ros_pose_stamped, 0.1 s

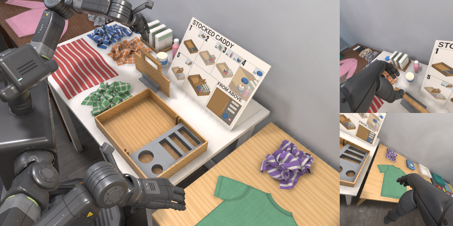R 358 -402 1077, 0 0 -100, 100 0 0, 96, tips 15 -12 123, 21 106 124, 4 106 125, -13 107 122, -28 104 102. L 536 304 1087, 34 -8 -94, -26 -97 -2, 39, tips 15 -20 125, 24 -74 125, 6 -74 125, -10 -40 66, -22 -39 60. Base. Camera 281 -717 1805, 22 62 -76, 94 -33 1
right_pose: {position: {x: 0.3585, y: -0.4021, z: 1.0767}, orientation: {x: -0.707, y: -0.707, z: -0.001, w: 0.001}}
right_gripper: {position: 0.0960}
right_thumb: {thumb_x: 0.0150, thumb_y: -0.0120, thumb_z: 0.1231}
right_index: {index_x: 0.0211, index_y: 0.1056, index_z: 0.1242}
right_middle: {middle_x: 0.0040, middle_y: 0.1063, middle_z: 0.1253}
right_ring: {ring_x: -0.0125, ring_y: 0.1067, ring_z: 0.1216}
right_little: {little_x: -0.0281, little_y: 0.1044, little_z: 0.1022}
left_pose: {position: {x: 0.5358, y: 0.3042, z: 1.0873}, orientation: {x: 0.975, y: -0.130, z: 0.178, w: 0.015}}
left_gripper: {position: 0.0395}
left_thumb: {thumb_x: 0.0152, thumb_y: -0.0196, thumb_z: 0.1245}
left_index: {index_x: 0.0237, index_y: -0.0744, index_z: 0.1254}
left_middle: {middle_x: 0.0060, middle_y: -0.0738, middle_z: 0.1253}
left_ring: {ring_x: -0.0097, ring_y: -0.0404, ring_z: 0.0660}
left_little: {little_x: -0.0216, little_y: -0.0392, little_z: 0.0596}
base: {forward: 0.0000, left: 0.0000, turn_left: 0.000}

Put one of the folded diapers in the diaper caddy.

right_pose: {position: {x: 0.3586, y: -0.4019, z: 1.0767}, orientation: {x: -0.707, y: -0.707, z: 0.000, w: 0.001}}
left_pose: {position: {x: 0.5436, y: 0.3498, z: 1.0878}, orientation: {x: 0.977, y: -0.070, z: 0.200, w: 0.004}}
left_thumb: {thumb_x: 0.0153, thumb_y: -0.0194, thumb_z: 0.1245}
left_index: {index_x: 0.0237, index_y: -0.0745, index_z: 0.1254}
left_middle: {middle_x: 0.0060, middle_y: -0.0740, middle_z: 0.1253}
left_ring: {ring_x: -0.0098, ring_y: -0.0407, ring_z: 0.0661}
left_little: {little_x: -0.0214, little_y: -0.0393, little_z: 0.0596}
base: {forward: 0.0000, left: 0.0002, turn_left: 0.000}
